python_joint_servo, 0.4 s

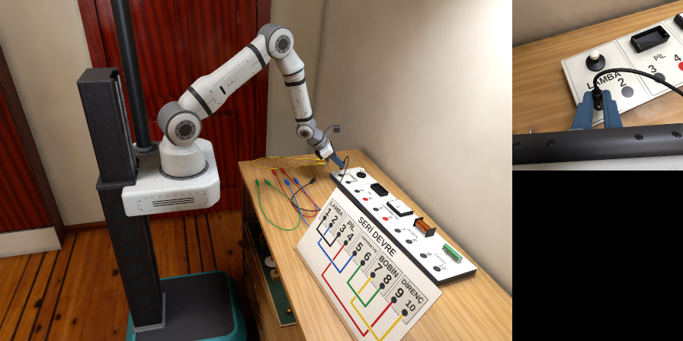R joints -17 52 109 45 -29 -19, 689 111 87, 69 -15 -71, -21 -98 0, 12. Torso joints 574. Base. Camera 85 -1037 817, 18 83 -53, 98 -20 2
arm.servo_j([-0.294, 0.902, 1.898, 0.780, -0.504, -0.339])
arm.gripper.move(0.012)
torso.move(0.574)
base.move(0.000, 0.000, 0.000)

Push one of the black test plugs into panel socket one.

arm.servo_j([-0.293, 0.907, 1.896, 0.771, -0.506, -0.330])
arm.gripper.move(0.000)
